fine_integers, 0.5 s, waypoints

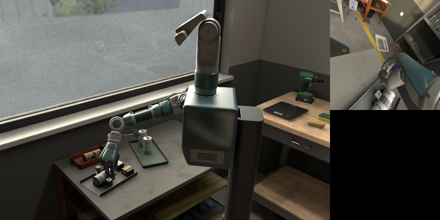R 458 -238 939, 0 -1 -100, 11 99 -1, 20, tips 15 30 124, 24 65 125, 6 65 125, -10 42 56, -22 41 51. Base. Camera 31 973 1800, 14 -91 -39, -99 -16 1
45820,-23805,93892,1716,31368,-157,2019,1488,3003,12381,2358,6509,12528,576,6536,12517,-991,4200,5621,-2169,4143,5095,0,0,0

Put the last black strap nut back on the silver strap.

49615,-28170,94378,-7841,30462,-73,560,1620,4157,12096,2280,5965,12391,647,5968,12299,-1003,4232,5611,-2095,4063,5171,0,0,-2
